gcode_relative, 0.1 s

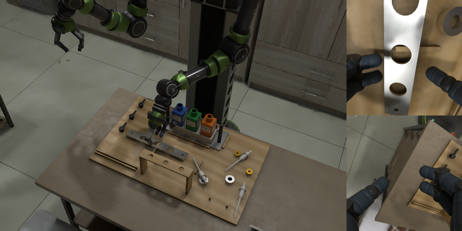R 478 -410 323, -8 12 -99, -56 82 14, 40, tips 0 -29 145, 12 28 147, -12 28 146. L 556 23 48, 18 -1 -98, 98 -1 18, 53, tips 0 35 133, 12 -34 134, -12 -34 134. Base. Camera 1435 557 1298, -61 -31 -73, -46 89 1

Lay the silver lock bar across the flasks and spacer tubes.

T1 G91 G1 X0.0 Y0.0 Z0.0 A0.0 B0.0 C0.0 S39.5
T2 G91 G1 X0.5 Y-0.3 Z-5.0
